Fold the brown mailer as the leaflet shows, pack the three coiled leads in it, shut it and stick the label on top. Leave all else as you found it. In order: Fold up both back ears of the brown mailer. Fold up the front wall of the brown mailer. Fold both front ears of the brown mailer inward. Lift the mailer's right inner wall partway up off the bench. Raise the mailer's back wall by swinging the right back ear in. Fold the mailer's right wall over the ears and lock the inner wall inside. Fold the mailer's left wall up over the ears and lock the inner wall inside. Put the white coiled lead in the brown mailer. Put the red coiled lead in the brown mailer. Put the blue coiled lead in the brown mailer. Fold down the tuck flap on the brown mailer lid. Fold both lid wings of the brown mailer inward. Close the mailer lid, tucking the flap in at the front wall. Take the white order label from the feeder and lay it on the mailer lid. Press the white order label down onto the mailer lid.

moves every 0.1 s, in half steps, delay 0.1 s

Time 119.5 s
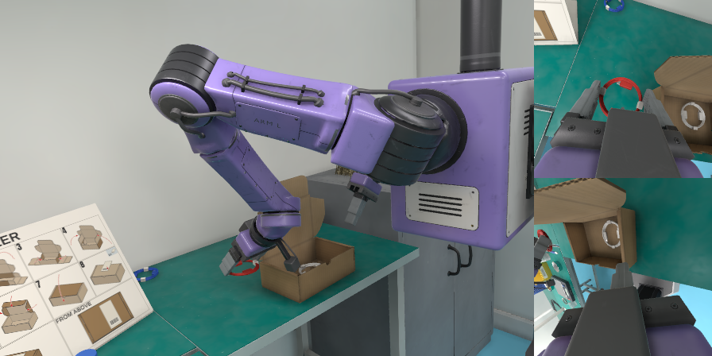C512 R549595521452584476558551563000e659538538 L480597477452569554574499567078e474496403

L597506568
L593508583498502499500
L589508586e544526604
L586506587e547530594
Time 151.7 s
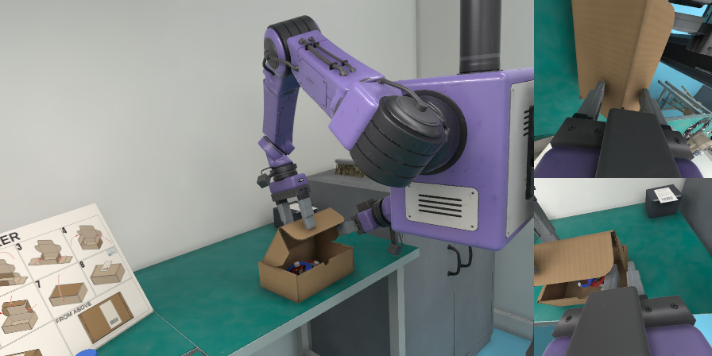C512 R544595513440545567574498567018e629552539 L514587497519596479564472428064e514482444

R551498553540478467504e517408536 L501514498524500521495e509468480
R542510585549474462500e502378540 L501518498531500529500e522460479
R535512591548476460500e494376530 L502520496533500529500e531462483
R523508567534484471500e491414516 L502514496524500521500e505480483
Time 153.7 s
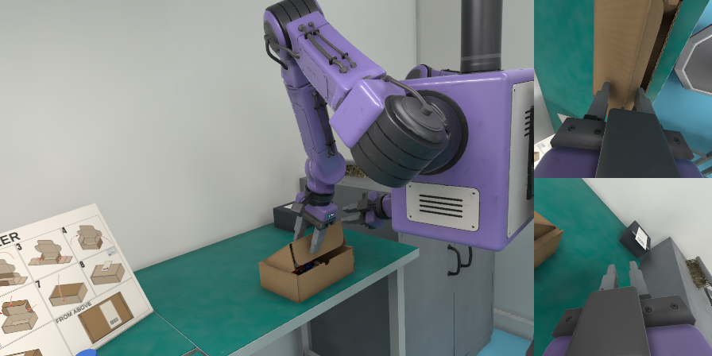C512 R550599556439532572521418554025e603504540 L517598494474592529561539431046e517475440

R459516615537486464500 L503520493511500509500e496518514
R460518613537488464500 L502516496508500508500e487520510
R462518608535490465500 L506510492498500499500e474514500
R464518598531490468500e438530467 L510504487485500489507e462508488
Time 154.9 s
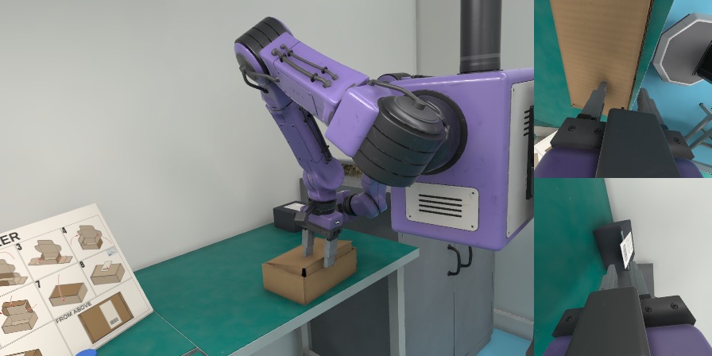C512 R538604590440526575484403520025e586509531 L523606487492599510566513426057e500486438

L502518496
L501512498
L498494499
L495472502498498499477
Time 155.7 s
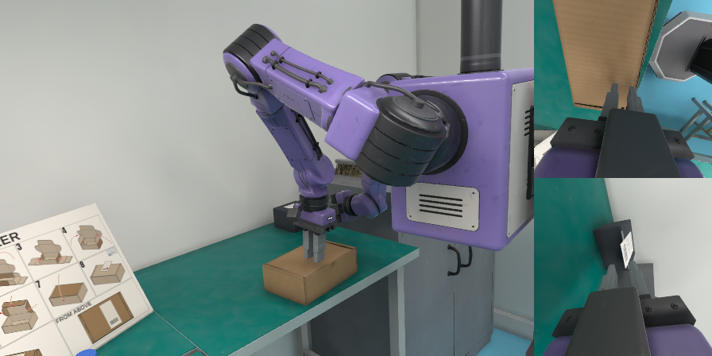C512 R538604590440526575484403520025e586509531 L517602489496600505566507425013e493488432

L417482530492500494500e460536476
L431484525493500495500
L455488518
L476494509
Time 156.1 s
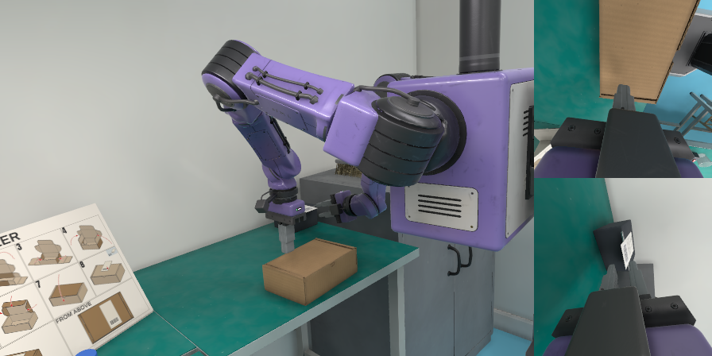C512 R538604590440526575484403520025e586509531 L502599495500600500566500425000e487494429

L495498502500500500500
hold
L500500500
hold
R493502506
R483504514
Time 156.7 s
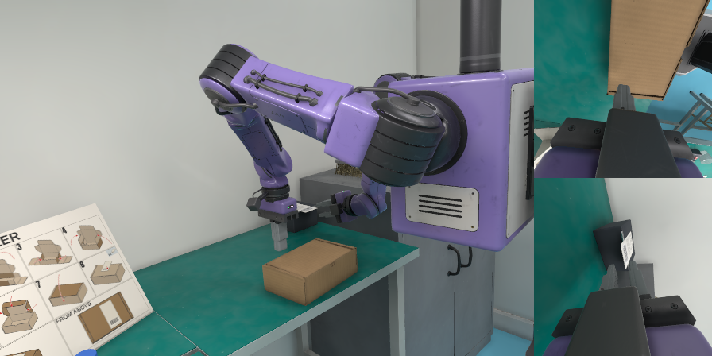C512 R538604590440526575484403520025e586509531 L501598495500600500566500425000e487494429

R473508528
R466510540500500500497
R465508541
R472508536
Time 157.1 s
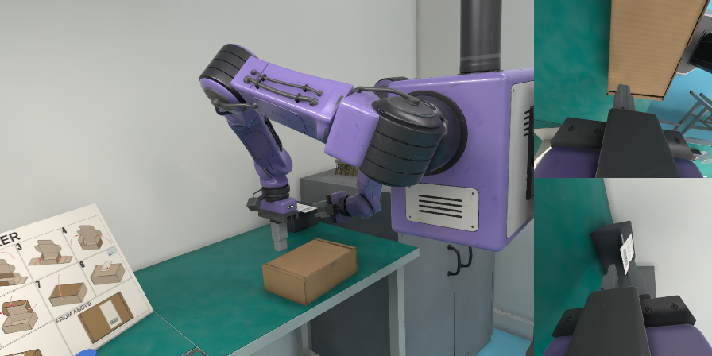C512 R533605595440526575484403520022e584513530 L501598495500600500566500425000e487494429

R482504523
R491502511
hold
R500498500500500500496
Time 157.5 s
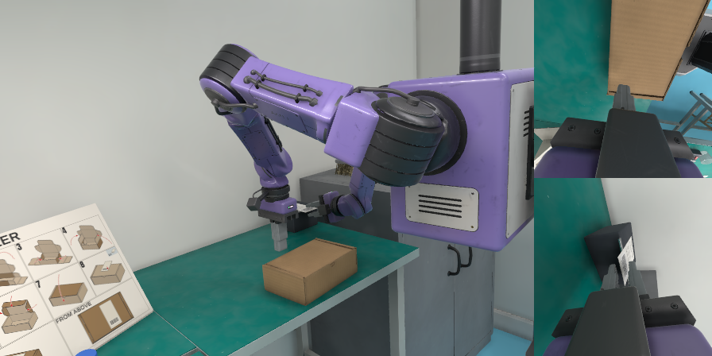C512 R529606599440526575484403520022e583515530 L501598496500600500566500425000e487494429

hold
hold
R502500501500500500494
hold
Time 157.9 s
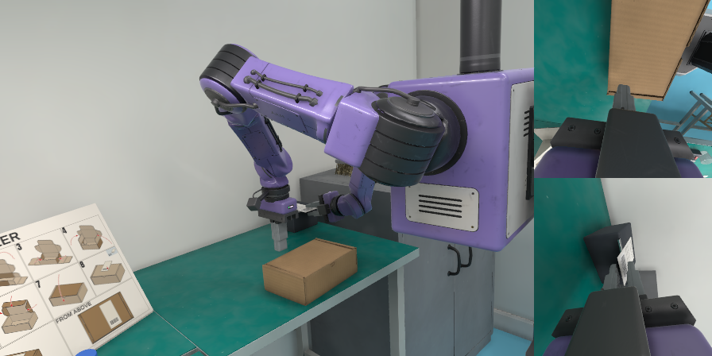C512 R529606599440526575484403520012e583515530 L501598496500600500566500425000e487494429

hold
R500500500500500500488
hold
R501504498
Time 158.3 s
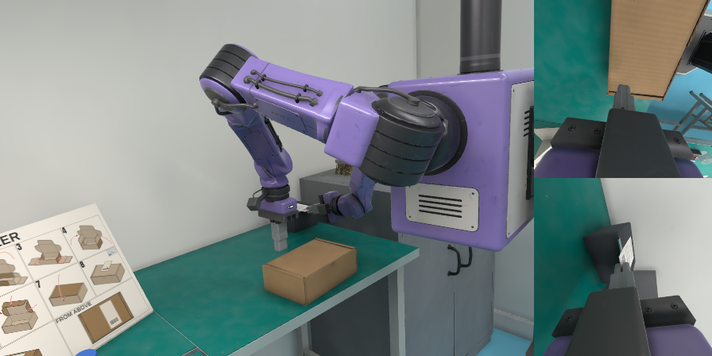C512 R530604600439524576485403519000e584515530 L501598495500600500566500425000e487494429

R505486493
R509462484
R514436458
R521432426498498499500 L502496494
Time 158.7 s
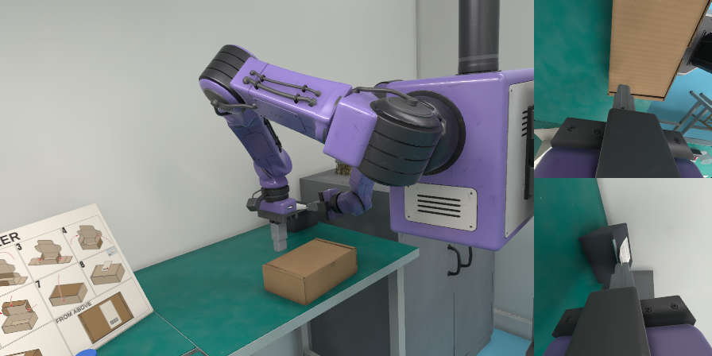C512 R530601599440526575484403520000e584507530 L500599496500600500566500425000e487494429

R519448401500496500500
R513476388500494500500
R509494382500494500500
R510498380500494500500e490480483
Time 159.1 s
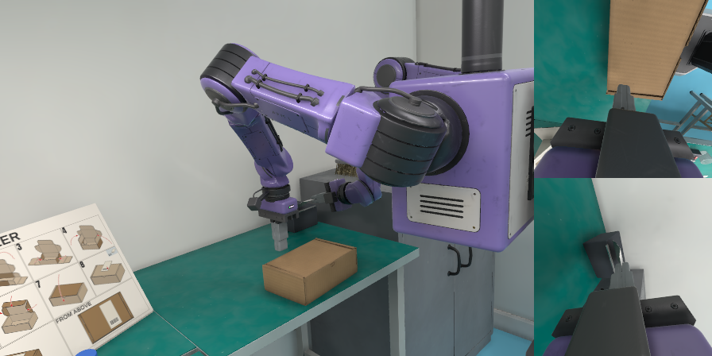C512 R533593580438526574483403520000e585497526 L501598495500600500566500425000e487494429

R512494377500494500500
R513494375502494501500
R512494377502494501500
R512496377502494501500
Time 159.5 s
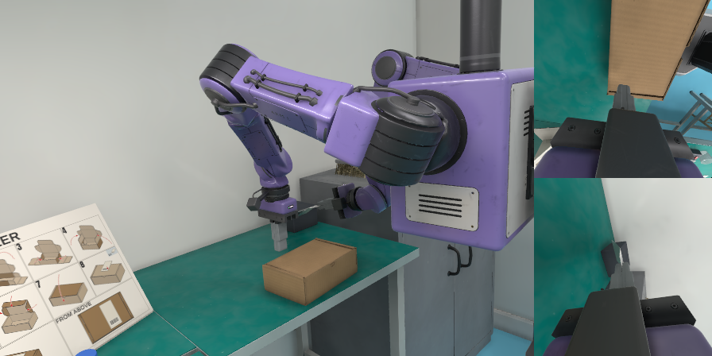C512 R536592558436526572483403519000e583495524 L501598495500600500566500425000e487494429

R511496378500494500500
R507496377500494500500
R497498377
R485500378
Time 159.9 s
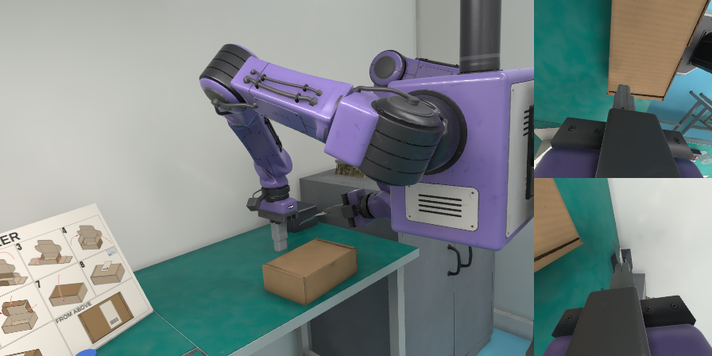C512 R537591536433526570482404519000e580498523 L501598495500600500566500425000e487494429

R471502381500498500500
R460504385
R452506390
R452506394
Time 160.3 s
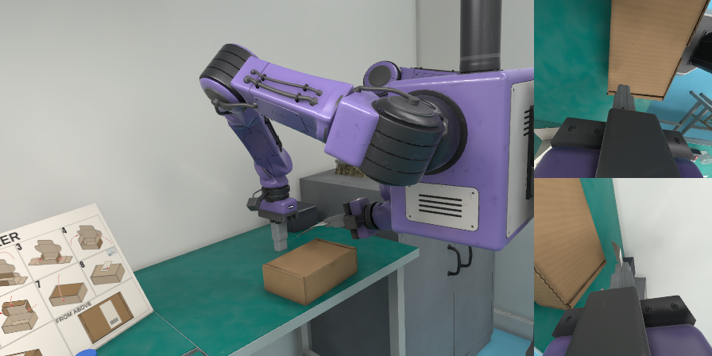C512 R532591514433526569481404519000e573506518 L501598495500600500566500425000e487494429

R457504407e465540461
R468502427e476536470
R481502459e486522481
hold
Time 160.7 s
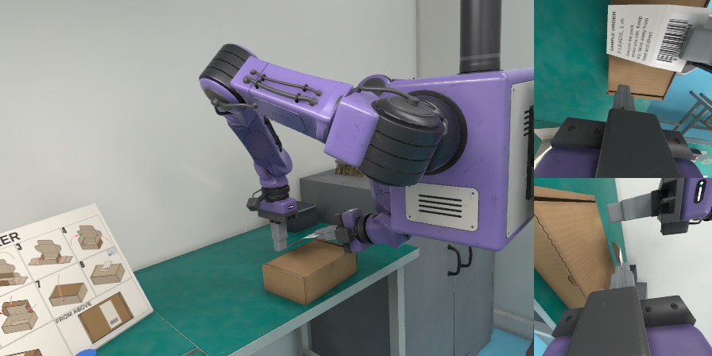C512 R524592498433526569481404518000e568513512 L501598495500600500566500425000e487494429

R499500497
hold
hold
hold
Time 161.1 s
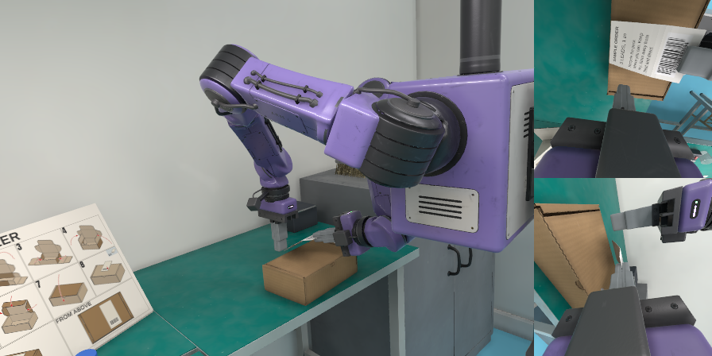C512 R524592497432526569481404519000e568513512 L501598495500600500566500425000e487494429

R500502500 L503500499
R505516498 L515500500500494500500
R509532493501502503500 L530500506500488500500
R514542488503502503500e493560497 L543502532
R514544487506500507500e502576505 L546504559
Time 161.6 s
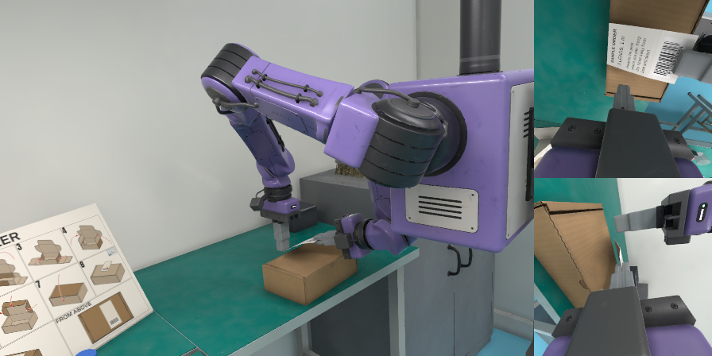C512 R525596496433525569482403518000e566518510 L504598496500600500569500428000e489493431

R513542490506500507500e505572504 L542514568
R509538493e502556494 L535522561
R507526494504500502500 L523534538504500502500
L513536521507500505500
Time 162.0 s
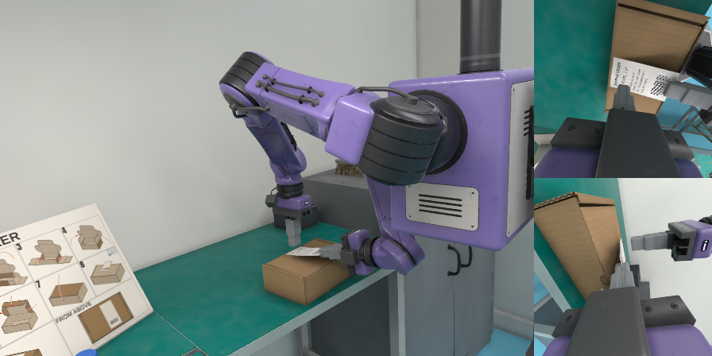C512 R527603495432521570486402515000e567529510 L511601507500600500570500429000e495499441

L506534507
R501500498 L502528501
L500518500
R500500500500500500512
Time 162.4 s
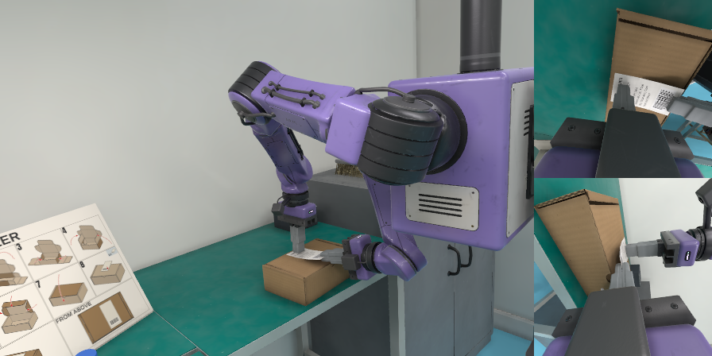C512 R527604494432520570486402514000e567530510 L513607509498600502570503429000e497501443

hold
R502496496
R513494486
R525494472497498497500 L500506500
